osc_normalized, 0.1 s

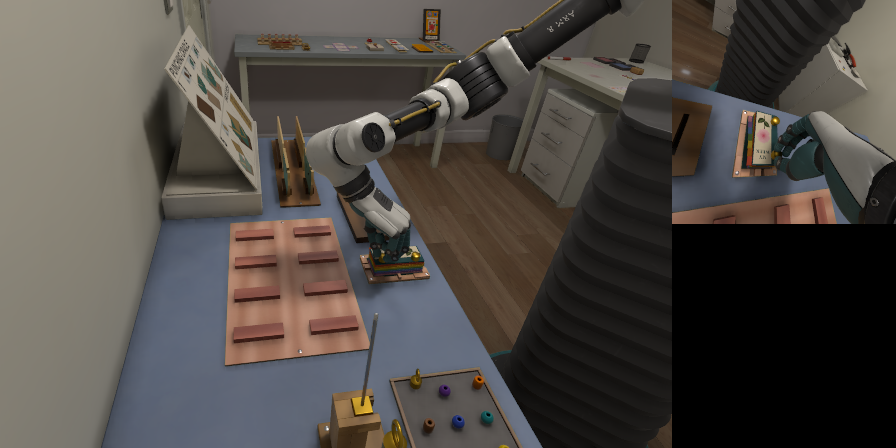R 314 -431 822, 0 -1 -100, -33 94 -1, 4, tips 14 37 125, 23 56 125, 6 56 125, -10 40 66, -21 39 59. Base. Camera 892 -176 1310, -70 -44 -57, -56 82 5

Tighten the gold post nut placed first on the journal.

[-0.004, -0.001, -0.001, 0.001, 0.003, -0.274, 0.91, 0.000, 0.000, 0.000, 0.000, 0.000, 0.000, 0.000, 0.000, 0.000, 0.000, 0.000, 0.000, 0.000, 0.000, 0.000, 0.000, 0.000, 0.000]
